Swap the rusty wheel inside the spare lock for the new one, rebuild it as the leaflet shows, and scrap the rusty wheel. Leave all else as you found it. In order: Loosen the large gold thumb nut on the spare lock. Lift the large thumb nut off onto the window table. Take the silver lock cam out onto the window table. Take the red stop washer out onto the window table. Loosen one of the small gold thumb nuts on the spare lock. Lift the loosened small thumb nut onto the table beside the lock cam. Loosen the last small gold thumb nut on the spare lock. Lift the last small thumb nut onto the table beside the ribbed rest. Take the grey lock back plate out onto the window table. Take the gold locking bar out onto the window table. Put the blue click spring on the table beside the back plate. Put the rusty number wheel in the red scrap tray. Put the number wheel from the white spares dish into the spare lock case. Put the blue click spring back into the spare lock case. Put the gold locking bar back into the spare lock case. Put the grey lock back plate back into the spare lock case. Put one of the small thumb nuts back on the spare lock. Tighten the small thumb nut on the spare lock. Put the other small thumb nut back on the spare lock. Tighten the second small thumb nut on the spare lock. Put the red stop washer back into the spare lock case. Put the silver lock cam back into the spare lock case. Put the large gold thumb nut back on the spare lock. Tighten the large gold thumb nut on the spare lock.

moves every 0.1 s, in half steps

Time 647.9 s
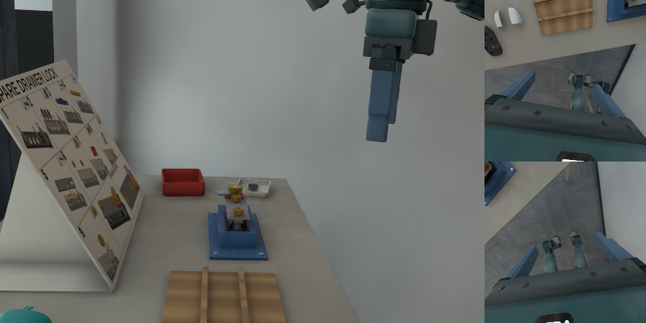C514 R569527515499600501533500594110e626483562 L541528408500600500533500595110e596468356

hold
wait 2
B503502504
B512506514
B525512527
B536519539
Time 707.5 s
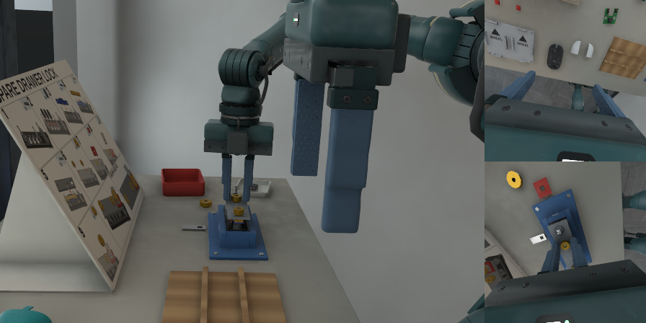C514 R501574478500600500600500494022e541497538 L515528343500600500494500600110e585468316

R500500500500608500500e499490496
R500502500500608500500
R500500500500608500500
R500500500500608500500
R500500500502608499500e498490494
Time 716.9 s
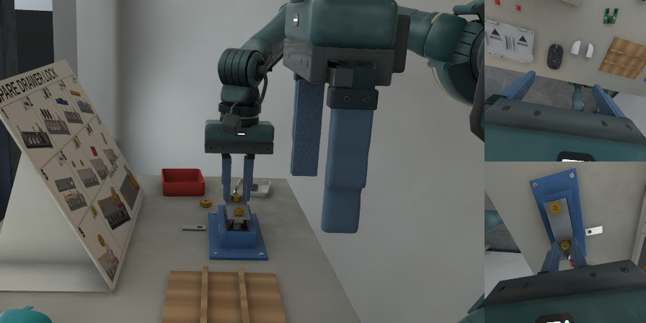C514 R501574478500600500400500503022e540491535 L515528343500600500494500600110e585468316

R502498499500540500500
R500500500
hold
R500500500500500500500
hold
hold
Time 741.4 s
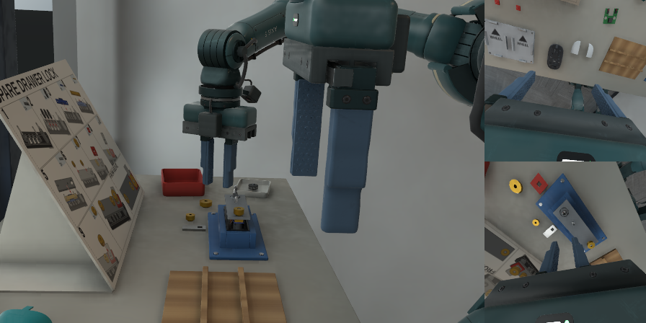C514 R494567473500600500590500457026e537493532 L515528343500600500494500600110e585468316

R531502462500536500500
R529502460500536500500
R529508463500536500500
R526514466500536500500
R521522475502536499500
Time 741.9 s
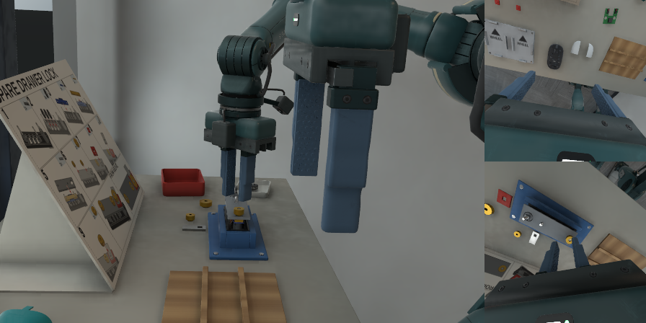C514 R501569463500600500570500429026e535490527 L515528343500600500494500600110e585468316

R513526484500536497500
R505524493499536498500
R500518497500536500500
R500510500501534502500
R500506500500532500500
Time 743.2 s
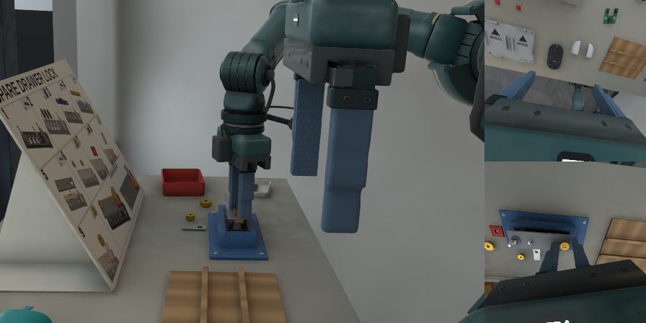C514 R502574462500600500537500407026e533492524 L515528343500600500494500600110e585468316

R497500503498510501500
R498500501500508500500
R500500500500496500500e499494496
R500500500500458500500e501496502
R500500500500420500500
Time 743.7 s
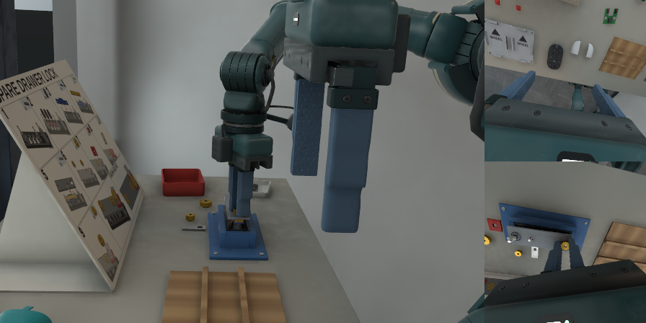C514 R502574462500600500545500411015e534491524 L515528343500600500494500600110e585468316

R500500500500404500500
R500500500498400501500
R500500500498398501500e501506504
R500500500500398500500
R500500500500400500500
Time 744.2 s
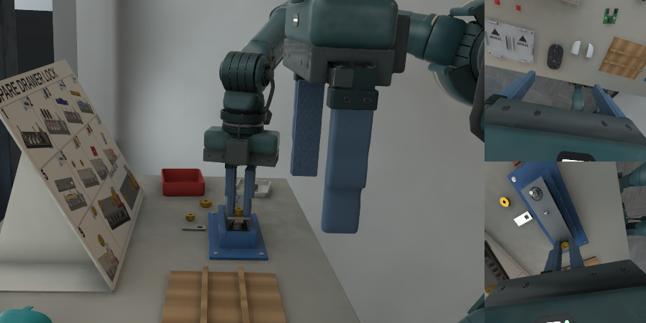C514 R502574462500600500600500493015e534494525 L515528343500600500494500600110e585468316

R500500500498400501500
R500500500498400501500e501506504
R500500500500400500500
R500500500500400500500
R501500502500400500500
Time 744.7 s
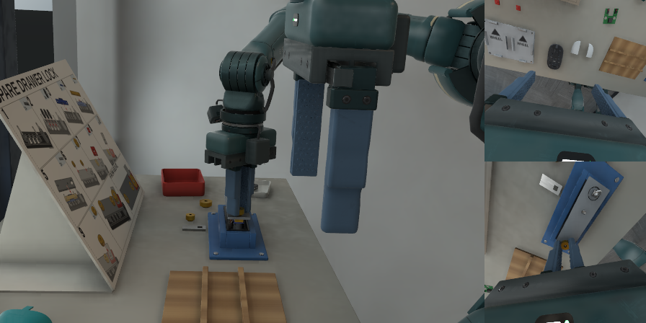C514 R502574462500600500571500570015e534496526 L515528343500600500494500600110e585468316

R503500500500400500500e500500500
R501500502500400500500
R501500502500400500500
R501502502500400500500
R501502502500400500500
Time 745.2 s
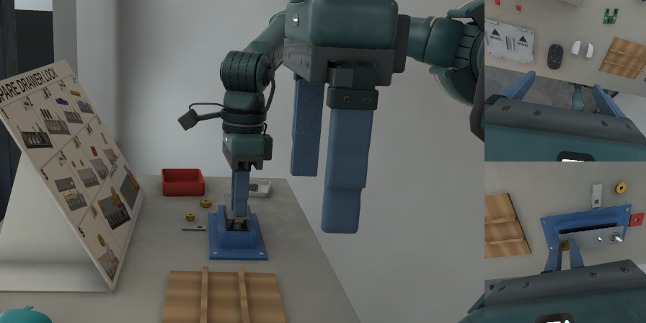C514 R502574462499600500475500597015e534498527 L515528343500600500494500600110e585468316

R501502502500400500500e500500500
R501502502499400498500
R501502502500406500500
R501502502500440500500
hold
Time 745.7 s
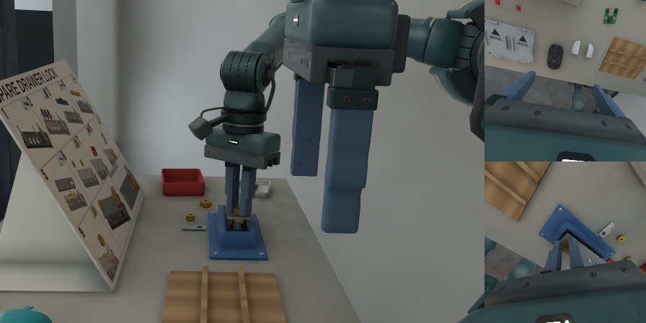C514 R502574462499600500417499555015e533499527 L515528343500600500494500600110e585468316

hold
hold
R501500502500500500510
R501500502500500500507
hold
hold
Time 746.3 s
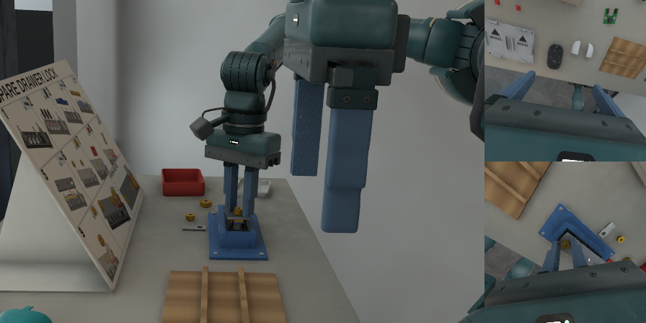C514 R502574462499600500416499555022e534499527 L515528343500600500494500600110e585468316

R500500500500526500500
R498500501499570498500
R498500501499600498500e500490497
R500500500500606500500
R502500499502608499500
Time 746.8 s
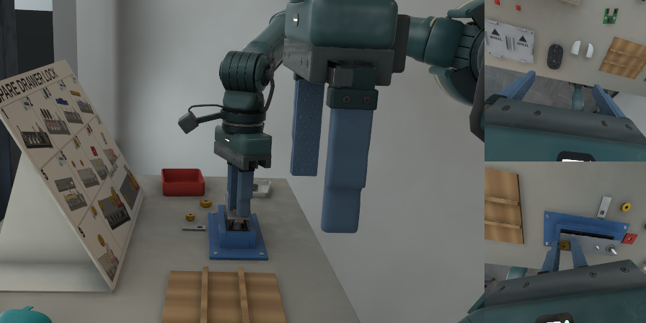C514 R502574462499600500467500594022e534497527 L515528343500600500494500600110e585468316

R502500499502608499500
R500500500500610500500
R500500500500608500500e500490497
R500500500500610500500
R500500500500610500500
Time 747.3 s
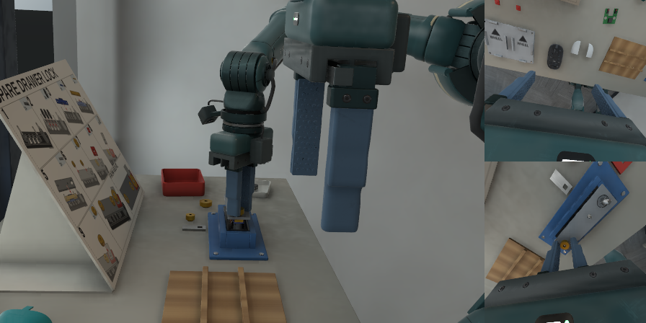C514 R502574462500600500564500577022e534496526 L515528343500600500494500600110e585468316

R500500500500608500500
R498500501500608500500e500492497
R500500500500608500500
R500500500500610500500
R500500500499610498500e499488493
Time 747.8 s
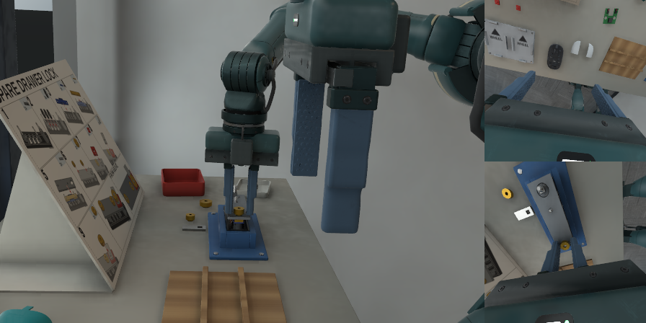C514 R502574462499600500599501485022e534494526 L515528343500600500494500600110e585468316

R500500500499608498500
R500500500502608499500
R500500500502608499500
R500500500500608500500
R500500500500610500500e501486494
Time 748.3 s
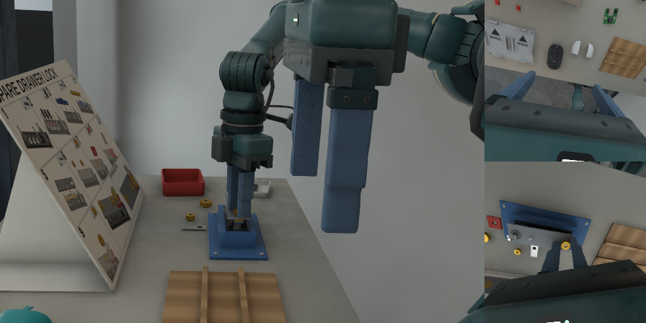C514 R502574462500600500548500412022e534492525 L515528343500600500494500600110e585468316

R500500500500608500500
R500500500500608500500
R500500500502610499500
R500500500502610499500e500482487
R500500500500608500500
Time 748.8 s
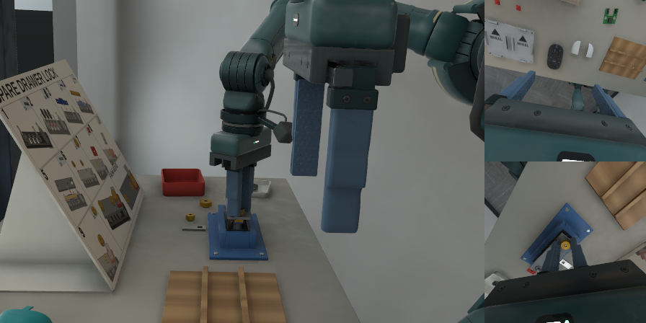C514 R502574462500600500441500419022e534488522 L515528343500600500494500600110e585468316

R500500500500608500500
R500500500499608498500
R500500500500608500500
R500500500502584499500
R502500499500540500500
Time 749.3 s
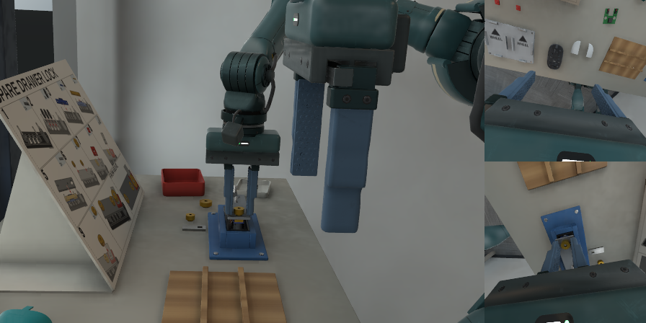C514 R502574462500600500400500502022e534485521 L515528343500600500494500600110e585468316

R500500500
hold
R500500500500500500500
R500500500
hold
R500500500500500500478
hold
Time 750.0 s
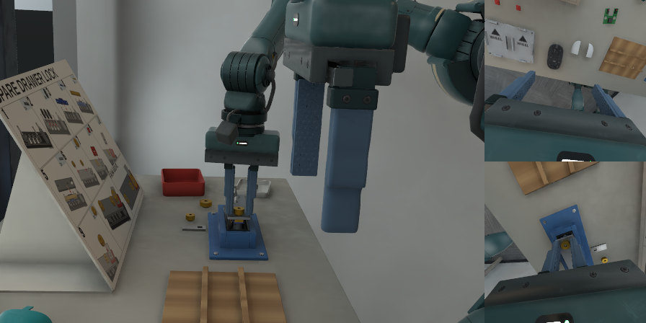C514 R502574462499600500400499506017e534485521 L515528343500600500494500600110e585468316

hold
hold
R500500500500476500500
R500500500500432500500e500506503
R500500500500402500500
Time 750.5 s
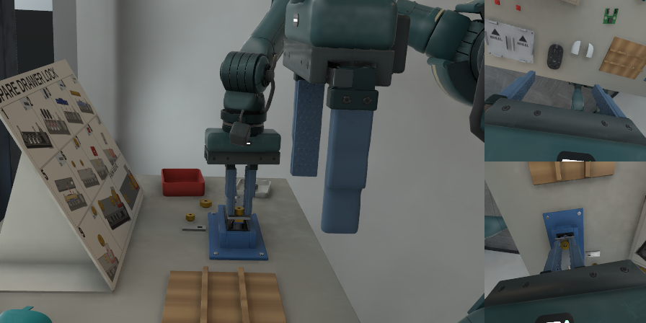C514 R502574462499600500401499483016e534485521 L515528343500600500494500600110e585468316

R500500500500392500500
R500500500500392500500
R501500502500392500500
R501500502498392501500e501508507
R501500502498392501500
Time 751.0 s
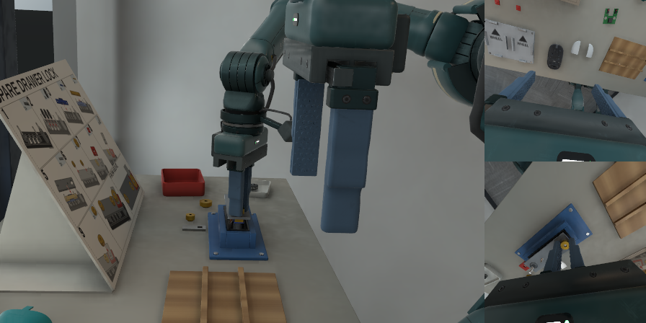C514 R502574462499600500472500404016e534489523 L515528343500600500494500600110e585468316

R501500502500392500500
R501500502500390500500
R501500502500392500500
R501500502500392500500e500506503
R501500502499392498500
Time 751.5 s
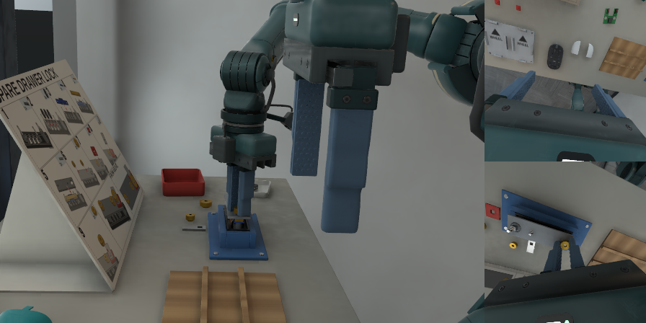C514 R502574462499600500560501420016e534492524 L515528343500600500494500600110e585468316

R501500502499392498500
R501502502500392500500
R501502502500392500500e501506504
R501500502500392500500
R501500502500392500500
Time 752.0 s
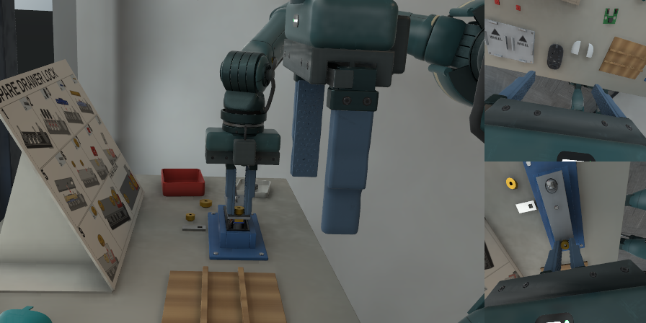C514 R502574462499600500598501520016e533495525 L515528343500600500494500600110e585468316

R501500502500392500500
R500500503500392500500e501504504
R500500503500390500500
R500500503500392500500
R500500503500392500500e501506504
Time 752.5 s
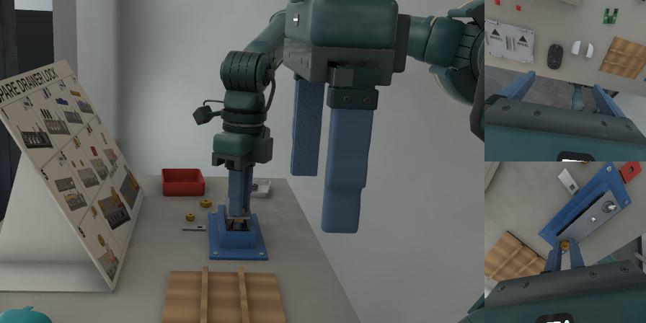C514 R502574462499600500534500594016e534497527 L515528343500600500494500600110e585468316

R500500503500392500500
R500500500500392500500
R500500500500392500500e500502500
R500500500500390500500
R500500500500392500500
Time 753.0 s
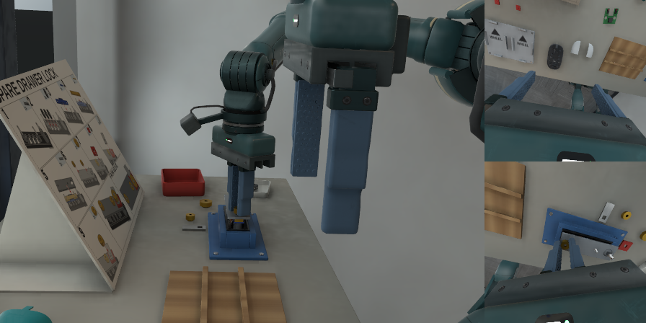C514 R502574462500600500437500578016e534498527 L515528343500600500494500600110e585468316

R500500500500416500500
R500500500500460500500
hold
hold
R500500500499500498510
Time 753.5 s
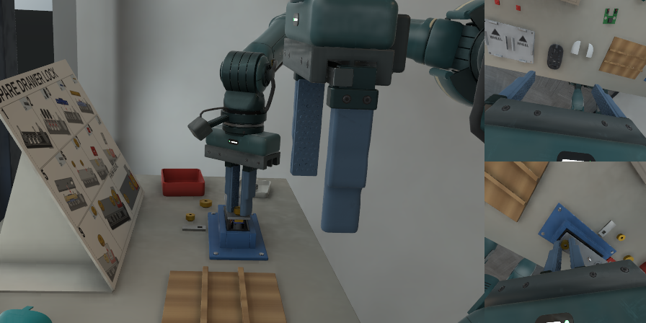C514 R502574462500600500418499558016e533499527 L515528343500600500494500600110e585468316

R500500500499500498506
hold
hold
R500500500500508500500
R500500500500546500500e500488497
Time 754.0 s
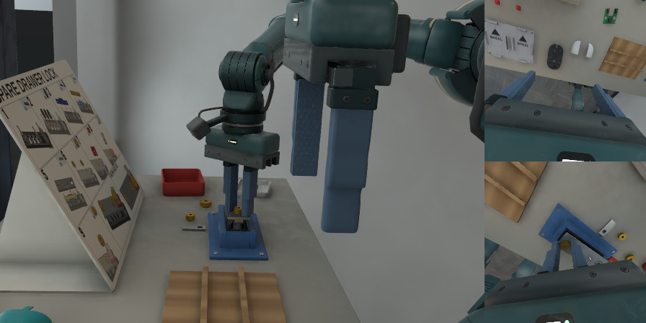C514 R502574462500600500422500563022e534499527 L515528343500600500494500600110e585468316

R500500500500586500500
R500498500500604500500
R500500500500608500500
R500500500500608500500
R500500500502608499500
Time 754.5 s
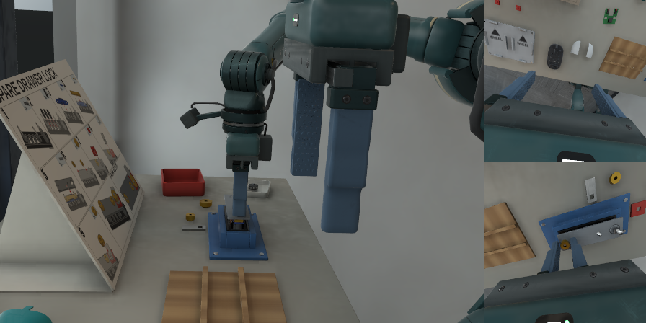C514 R502574462500600500510500600022e534498527 L515528343500600500494500600110e585468316

R500500500502610499500e499490496
R500500500500610500500
R500500500500608500500
R501500502500608500500e502490499
R500500500500608500500
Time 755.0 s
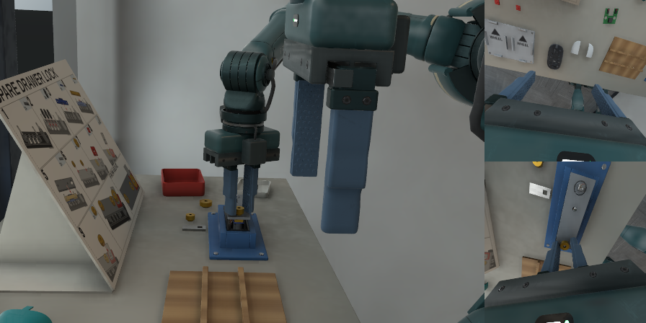C514 R502574462499600500590501543022e534495526 L515528343500600500494500600110e585468316

R499500498500610500500
R500500500500610500500e500492497
R500500500500610500500
R500500500499608498500
R500500500499608498500e501488494
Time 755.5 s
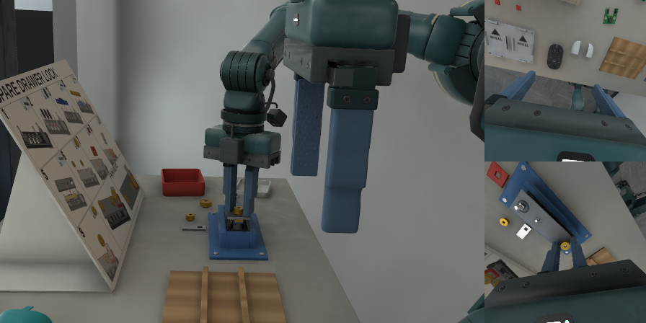C514 R502574462500600499583500445022e534494526 L515528343500600500494500600110e585468316

R500500500502608499500
R500498500502608499500
R500500500500610500500
R500500500500608500500
R500500500500608500500e500484490
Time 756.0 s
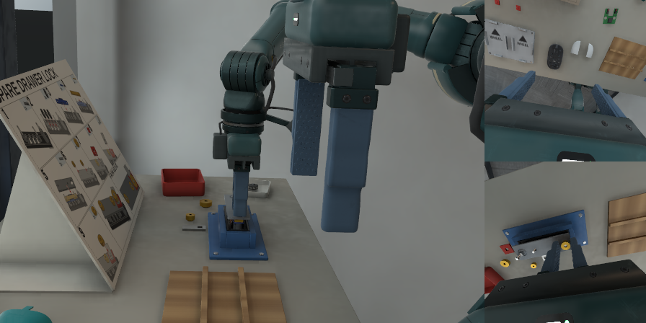C514 R502574462500600500496500400022e534491524 L515528343500600500494500600110e585468316

R500500500500608500500
R500500500502610499500
R500500500502610499500
R500500500500608500500
R502500499500608500500e501484492
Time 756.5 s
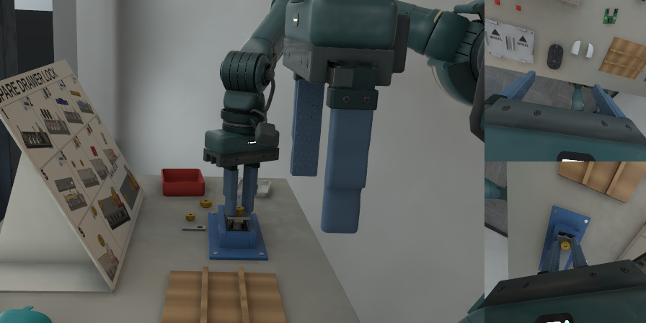C514 R502574462499600500412499452022e534487522 L515528343500600500494500600110e585468316

R500500500500608500500
R498500501500600500500
R500500500499564498500
hold
R500500500500504500500
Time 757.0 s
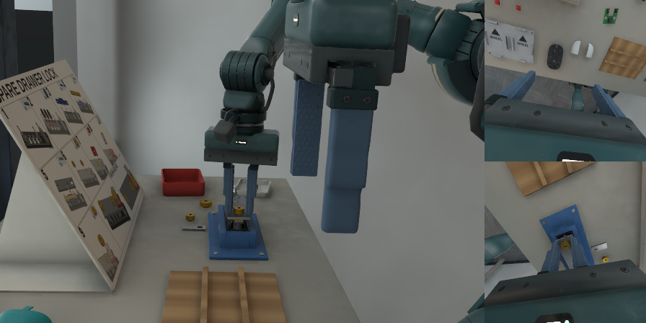C514 R502574462500600499400500509022e534485521 L515528343500600500494500600110e585468316

hold
hold
R500500500500498500478
hold
hold
hold
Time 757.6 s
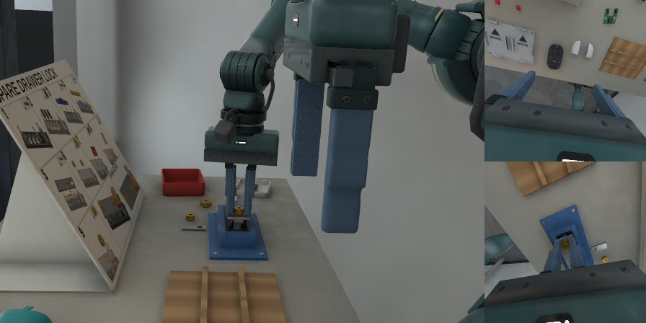C514 R502574462500600500400500509016e534485521 L515528343500600500494500600110e585468316

R500500500500492500500
R500500500500454500500
R500500500500414500500e500506503
R500500500500396500500
R500500500500392500500
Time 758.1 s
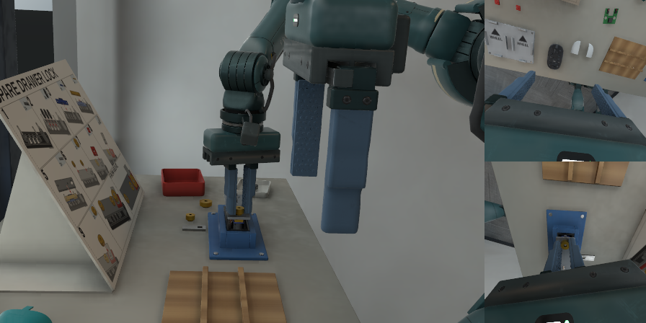C514 R502574462500600500410500456016e534486522 L515528343500600500494500600110e585468316

R501500502500392500500
R501500502498392501500
R501500502498392501500
R501500502500392500500e500506503
R501500502500392500500
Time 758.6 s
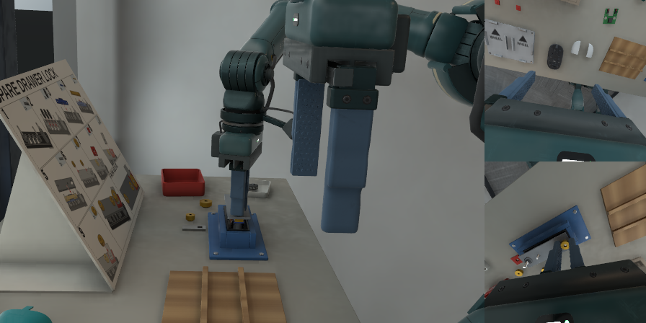C514 R502574462500600500480500402016e534490524 L515528343500600500494500600110e585468316

R501500502500390500500
R501500502498392501500
R501500502498392501500
R501502502500392500500e500506503
R501502502500390500500
